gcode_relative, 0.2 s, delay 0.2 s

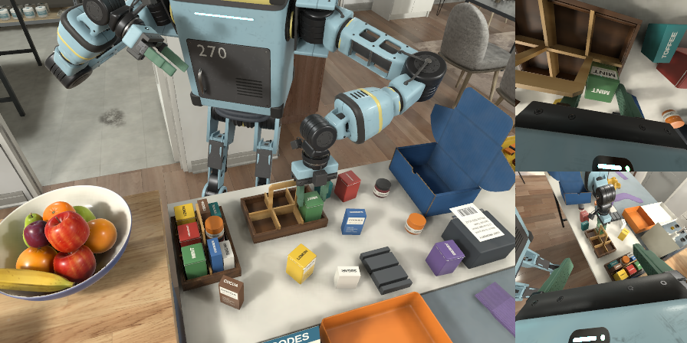R 351 -43 394, 8 81 -58, 91 18 38, 110. L 398 329 83, 11 6 -99, -52 86 0, 56. Base. Camera 1069 342 786, -71 -18 -68, -25 97 1

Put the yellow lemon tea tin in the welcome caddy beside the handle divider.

T2 G91 G1 X30.7 Y-1.7 Z19.7 A0.7 B-1.0 C4.9 S68.0
